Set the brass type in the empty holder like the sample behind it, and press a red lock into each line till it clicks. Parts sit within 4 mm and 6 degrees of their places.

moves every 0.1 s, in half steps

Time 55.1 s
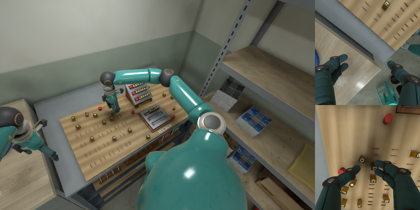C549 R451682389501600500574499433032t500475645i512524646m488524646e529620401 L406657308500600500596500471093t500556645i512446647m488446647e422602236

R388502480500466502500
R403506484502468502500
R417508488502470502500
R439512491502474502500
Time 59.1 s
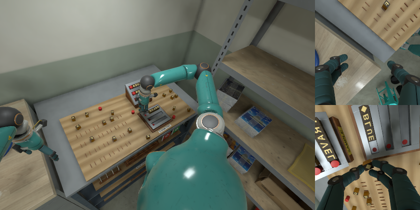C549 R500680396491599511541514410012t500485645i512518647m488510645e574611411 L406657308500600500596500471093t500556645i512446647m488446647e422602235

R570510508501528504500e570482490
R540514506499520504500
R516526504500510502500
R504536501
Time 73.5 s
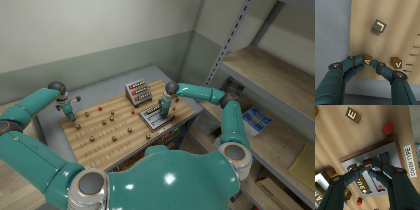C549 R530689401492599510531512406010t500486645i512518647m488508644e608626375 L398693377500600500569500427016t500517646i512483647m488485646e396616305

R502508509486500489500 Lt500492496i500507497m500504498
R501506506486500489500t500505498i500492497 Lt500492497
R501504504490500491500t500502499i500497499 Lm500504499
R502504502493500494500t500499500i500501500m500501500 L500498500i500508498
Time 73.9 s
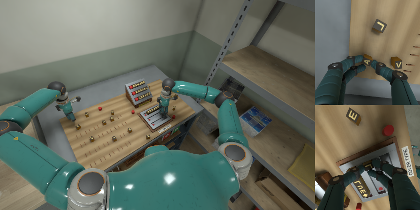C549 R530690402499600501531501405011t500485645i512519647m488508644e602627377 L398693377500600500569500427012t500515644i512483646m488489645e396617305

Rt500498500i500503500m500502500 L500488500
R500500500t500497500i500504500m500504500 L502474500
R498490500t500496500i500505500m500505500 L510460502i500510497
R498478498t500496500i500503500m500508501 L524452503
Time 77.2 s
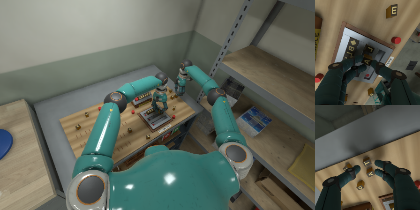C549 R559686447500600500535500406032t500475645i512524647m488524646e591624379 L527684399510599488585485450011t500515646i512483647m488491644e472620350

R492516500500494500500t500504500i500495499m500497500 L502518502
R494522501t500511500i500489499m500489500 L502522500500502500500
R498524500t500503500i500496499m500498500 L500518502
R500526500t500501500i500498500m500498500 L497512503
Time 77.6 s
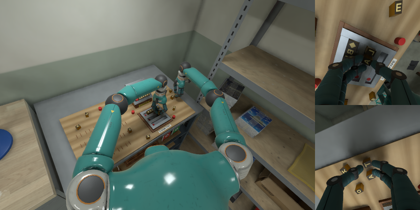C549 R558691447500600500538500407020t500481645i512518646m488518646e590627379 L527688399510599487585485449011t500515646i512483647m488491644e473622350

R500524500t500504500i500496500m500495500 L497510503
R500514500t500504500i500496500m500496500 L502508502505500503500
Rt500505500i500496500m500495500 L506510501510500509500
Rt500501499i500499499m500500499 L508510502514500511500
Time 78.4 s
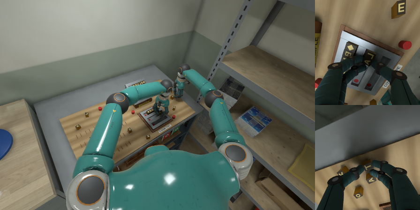C549 R558693447500600500538500407013t500484645i512517647m488512645e589628379 L528690400500600500585500448013t500517646i512482646m488491644e474620350

R500498500i500491498m500497499 L500500500t500504500i500497500m500496500
R500488500i500491497 L500492500t500505500i500496500m500495500
R498476500 L498480500t500505500i500495500m500494501
R495460493i500490497 L498464500t500506500i500493500m500490502
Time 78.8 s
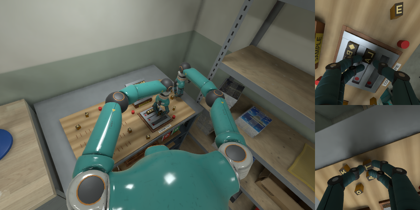C549 R558690447500600500538500407012t500485645i512517647m488509645e590627379 L528687400500600500585500448023t500522646i512478646m488485645e473619350

R492452482 L497460497i500497500m500491502
R483456459 L480470481m500493501
R473466438502502502500 L459482466t500501500m500496501
R468478423503504505500 L433486450e406470491
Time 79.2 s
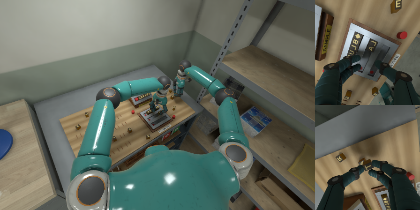C549 R554681436499600502537502407012t500485645i512517647m488509644e600622377 L522681394500600500585500448032t500525646i512476646m488477646e465614350

R464488414505504505500 L415488433
R461496409505504505500 L405488423m500499500
R459500409505504505500 L401488422
R459500409505504505500 L404488425
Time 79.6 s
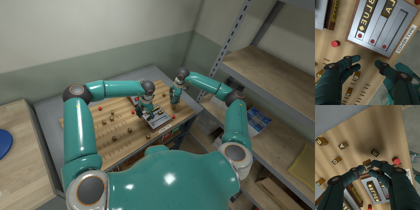C549 R546680416496600507533508406012t500485645i512517647m488509644e613621374 L501678378500600501586501448032t500525646i512476646m488476647e439608344

R461500409505504507500 L411490431
R463504410505504507500 L432492446
R463506410505504505500e509496496 L455494465
R469508427503502505500 L475498482
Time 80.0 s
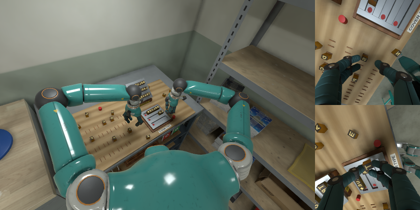C549 R538681396491599512530514406012t500485645i512517647m488509644e617621372 L487677367500600501586500448032t500525646i512476646m488476647e423605334

R480510454503502505500
R491522477
R497532493
R500526500
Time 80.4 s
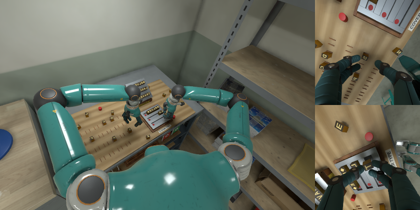C549 R536686392490599513529515405012t500485645i512517647m488509644e616623372 L487677367500600500586500448032t500525646i512476646m488476647e422605333

R500512500
hold
hold
R502504500500498500500
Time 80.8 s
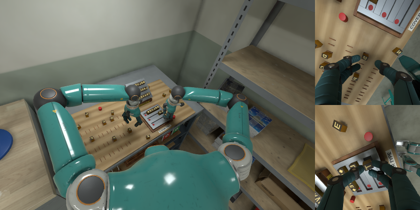C549 R536687392490599513529515406012t500485645i512517647m488509644e616624372 L487677367500600500585500448032t500525646i512476646m488476647e422605333

R502508500
R504510499t500506499i500489496
R505510497
R504508501495500495500
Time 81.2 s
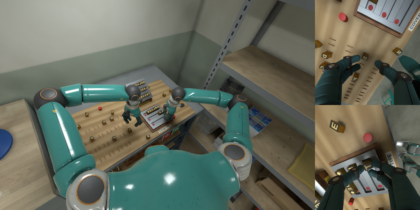C549 R537689392490599512530515406012t500484646i512517647m488509644e617625372 L487677367500600500585500448032t500525646i512476646m488476647e422605334

R501508506488500491500
R500508508486500489500
R502506509486500489500t500506498i500492497
R501502504490500491500t500502499i500497499
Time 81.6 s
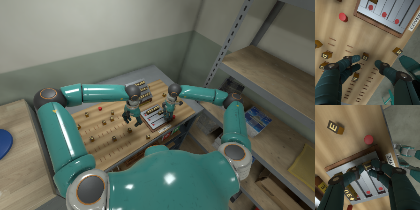C549 R537690393498600502531502405012t500484646i512517647m488509644e612626374 L487677367500600500586500448032t500525646i512476646m488476647e422605334

R500502502493500494500t500499500i500501500m500501500
Rt500498500i500502500m500502500
R500500500t500497500i500503500m500504500
R500490500t500496500i500504500m500505500
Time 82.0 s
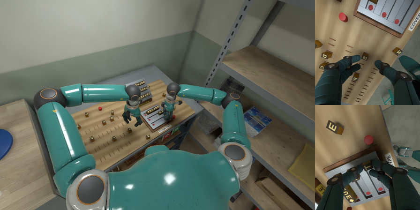C549 R537690393500600500531500405017t500481646i512519647m488512644e610626374 L487677367500600500585500448032t500525646i512476646m488476647e422605334

R500478500t500496500m500506501
R498466500t500494500i500505500m500510502
R498456500i500503500m500509502
R500448500m500507501
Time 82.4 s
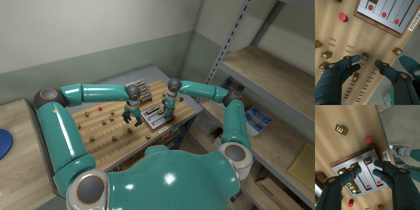C549 R537682393500600500531500405030t500475646i512524647m488521646e610622375 L487677367500600500585500448032t500525646i512476646m488476647e422605334

R500446500
R498450500m500502500
R500460500
R500476500
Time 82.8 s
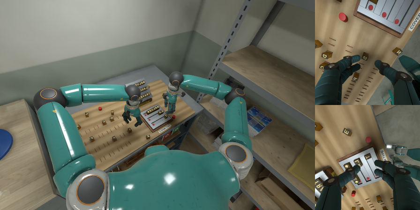C549 R537672393500600500531500405032t500475646i512524647m488523646e610617374 L487677367500600500586500448032t500525646i512476646m488476647e422605334

hold
hold
hold
B500500503
B500498511
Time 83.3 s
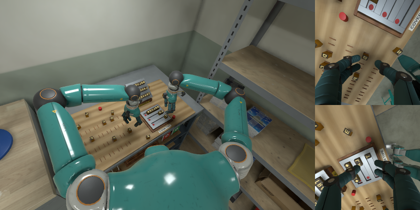C549 R536672393500600500532500405032t500475646i512524647m488524646e610617375 L486677367500600500586500449032t500525646i512476646m488476647e422605333

B500497523
B501495536
B501494547
B502493556
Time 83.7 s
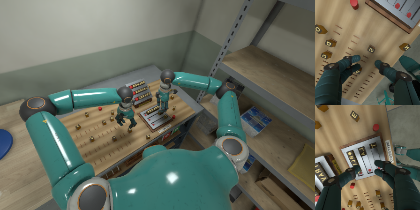C549 R524672394500600500543500410032t500475646i512524647m488524646e601617383 L478677362500600500591500459032t500525646i512476646m488476647e418605323

B502492563
B502491569
B502490573
B502490575
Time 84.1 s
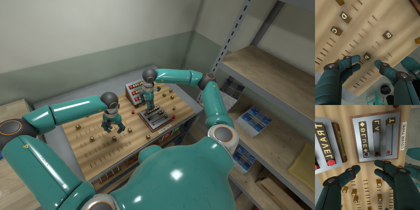C549 R501672392500600500561500421032t500475646i512524647m488524646e579617398 L463677351500600500598500480032t500525646i512476646m488476647e413605300

B502490575
B502490573
B501491569
B501492563
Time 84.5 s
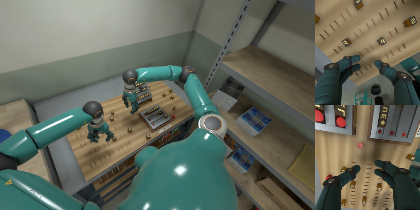C549 R480672385500600500577500436032t500475646i512524647m488524646e554617408 L451677336500600500600500502032t500525646i512476646m488476647e414605276

B502493555
B501494545
B501496534
L502500499 B501497523
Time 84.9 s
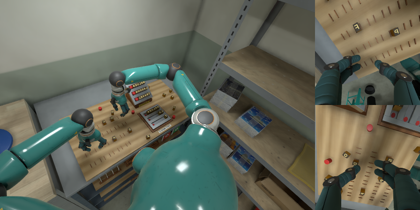C549 R468672379500600500585500447032t500475646i512524647m488524646e537617411 L446677327500600500599500515032t500525646i512476646m488476647e417605260

B500498511
hold
hold
hold
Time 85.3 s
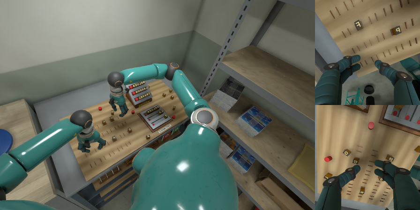C549 R467672378500600500585500448032t500475646i512524647m488524646e535617412 L446677326500600500599500516032t500525646i512476646m488476647e418605258

hold
E496500
E477500
E446500
E413500
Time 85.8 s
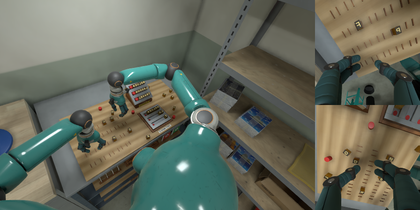C549 R467672378500600500585500448032t500475646i512524647m488524646e535617412 L446677326500600500599500516032t500525646i512476646m488476647e418605258

E388500
E378500
E386500
E410500
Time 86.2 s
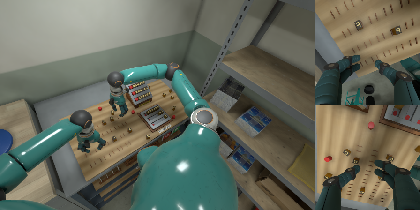C549 R467672378500600500585500448032t500475646i512524647m488524646e535617412 L446677326500600500599500516032t500525646i512476646m488476647e418605258

E445500
hold
hold
hold
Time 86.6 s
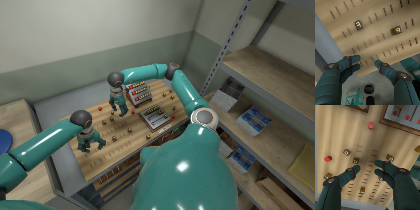C549 R467672378500600500585500448032t500475646i512524647m488524646e535617412 L446677326500600500599500516032t500525646i512476646m488476647e418605258

hold
hold
hold
R517508509500502500500t500503499i500497499m500497500
R537520522500506500500t500504499m500498500
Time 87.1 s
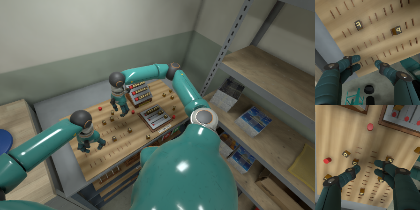C549 R469673380500600500585500447030t500476646i512523647m488523646e536617412 L446677326500600500599500516032t500525646i512476646m488476647e418605258

R561530538498508502500t500503500
R582536549498508502500t500503500i500498500m500499500
R591534556500510502500t500499500i500501500m500501500
R592526561500510502500t500499500i500500501m500499500
